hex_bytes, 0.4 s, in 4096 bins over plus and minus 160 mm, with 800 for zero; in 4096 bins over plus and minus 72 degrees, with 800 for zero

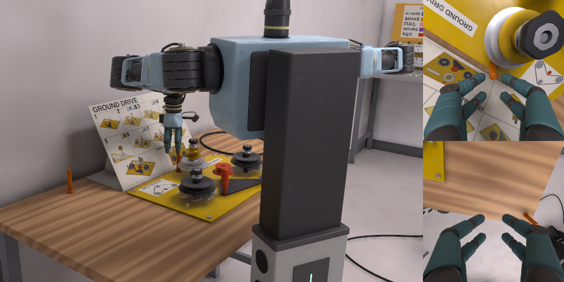R 434 442 1661, 0 100 -1, 39 1 92, 28, tips 19 -22 131, 19 22 131, -19 22 131, -19 -21 131. L -127 509 1522, -1 100 0, -3 0 -100, 25, tips 19 21 131, 19 -21 132, -19 -20 131, -19 20 131. Base. Camera 608, 1 30 95, 100 -2 0

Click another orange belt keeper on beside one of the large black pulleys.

800800800800800800BFA8008008008008008008008008008008008006E8B2669D8027FC737C24800800800800800800800800800800800800800800800
